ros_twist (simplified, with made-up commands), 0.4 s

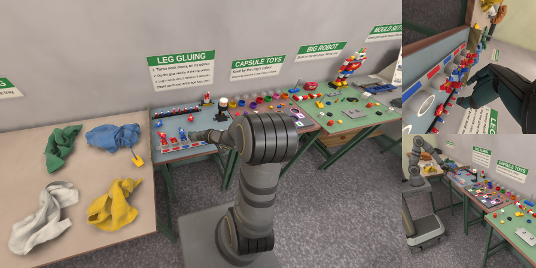R 509 36 889, 85 -6 -52, 8 100 1, 21, tips 12 16 105, 12 63 106, 6 37 62. Base. Head -15 48. Camera 15 138 1442, 65 -17 -74, -26 -97 0

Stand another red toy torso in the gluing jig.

twist: {linear: {x: 0.050, y: -0.016, z: 0.005}, angular: {x: 0.21, y: 0.67, z: -0.21}}
gripper: {position: 0.021}
thumb: {thumb_x: 0.000, thumb_y: 0.000, thumb_z: 0.000}
index: {index_x: 0.000, index_y: 0.000, index_z: 0.000}
middle: {middle_x: 0.000, middle_y: 0.000, middle_z: 0.000}
cmd_vel: {linear: {x: 0.000, y: 0.000}, angular: {z: 0.000}}
head: {pan: 0.00, tilt: 0.00}
